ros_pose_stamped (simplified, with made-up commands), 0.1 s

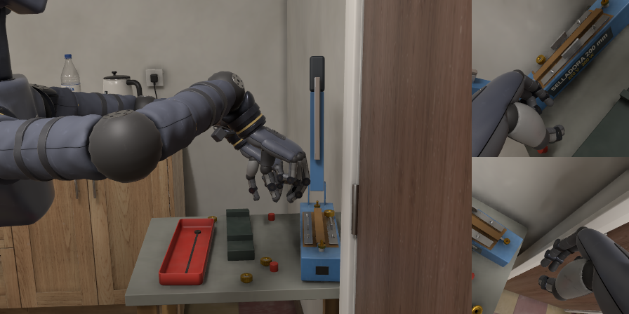R 591 -178 202, 0 0 -100, 97 -23 0, 11, tips 15 34 125, 23 59 125, 7 60 126, -10 40 66, -21 39 60. L 614 129 98, 0 1 -100, -89 45 0, 19, tips 15 -23 125, 15 -71 125, 6 -43 74, -10 -40 66, -21 -39 59. Base. Camera 374 -1163 525, 13 96 -24, 99 -14 -2
right_pose: {position: {x: 0.5909, y: -0.1783, z: 0.2017}, orientation: {x: -0.786, y: -0.619, z: 0.001, w: 0.001}}
right_gripper: {position: 0.0112}
right_thumb: {thumb_x: 0.0149, thumb_y: 0.0337, thumb_z: 0.1246}
right_index: {index_x: 0.0235, index_y: 0.0594, index_z: 0.1251}
right_middle: {middle_x: 0.0066, middle_y: 0.0605, middle_z: 0.1256}
right_ring: {ring_x: -0.0097, ring_y: 0.0405, ring_z: 0.0661}
right_little: {little_x: -0.0210, little_y: 0.0391, little_z: 0.0595}
left_pose: {position: {x: 0.6144, y: 0.1286, z: 0.0981}, orientation: {x: -0.526, y: 0.851, z: 0.004, w: 0.004}}
left_gripper: {position: 0.0187}
left_thumb: {thumb_x: 0.0146, thumb_y: -0.0234, thumb_z: 0.1246}
left_index: {index_x: 0.0150, index_y: -0.0710, index_z: 0.1254}
left_middle: {middle_x: 0.0061, middle_y: -0.0433, middle_z: 0.0741}
left_ring: {ring_x: -0.0100, ring_y: -0.0398, ring_z: 0.0659}
left_little: {little_x: -0.0215, little_y: -0.0392, little_z: 0.0594}
base: {forward: 0.0000, left: 0.0000, turn_left: 0.000}

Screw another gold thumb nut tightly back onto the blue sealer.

right_pose: {position: {x: 0.5911, y: -0.1784, z: 0.2018}, orientation: {x: -0.786, y: -0.618, z: 0.001, w: 0.000}}
right_gripper: {position: 0.0110}
right_thumb: {thumb_x: 0.0149, thumb_y: 0.0335, thumb_z: 0.1246}
right_index: {index_x: 0.0235, index_y: 0.0588, index_z: 0.1250}
right_middle: {middle_x: 0.0066, middle_y: 0.0606, middle_z: 0.1256}
right_ring: {ring_x: -0.0097, ring_y: 0.0406, ring_z: 0.0655}
right_little: {little_x: -0.0208, little_y: 0.0390, little_z: 0.0595}
left_pose: {position: {x: 0.5682, y: 0.1557, z: 0.0909}, orientation: {x: -0.548, y: 0.837, z: 0.000, w: 0.003}}
left_thumb: {thumb_x: 0.0148, thumb_y: -0.0234, thumb_z: 0.1247}
left_index: {index_x: 0.0147, index_y: -0.0706, index_z: 0.1248}
left_middle: {middle_x: 0.0058, middle_y: -0.0437, middle_z: 0.0735}
left_ring: {ring_x: -0.0099, ring_y: -0.0398, ring_z: 0.0654}
left_little: {little_x: -0.0212, little_y: -0.0394, little_z: 0.0593}
